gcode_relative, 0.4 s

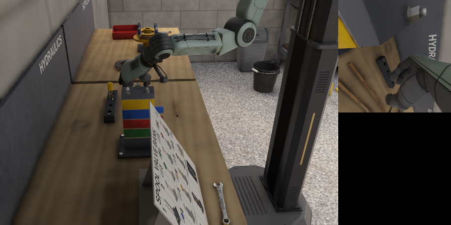R 617 85 173, -16 -65 -74, 98 -4 -17, 38, tips 20 27 149, 31 85 150, 8 85 149, -14 49 80. Base. Camera 600 1274 733, -8 -86 -50, -100 9 1

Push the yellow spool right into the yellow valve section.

G91 G1 X28.7 Y-37.7 Z-3.7 A-16.0 B-3.4 C21.8 S38.6
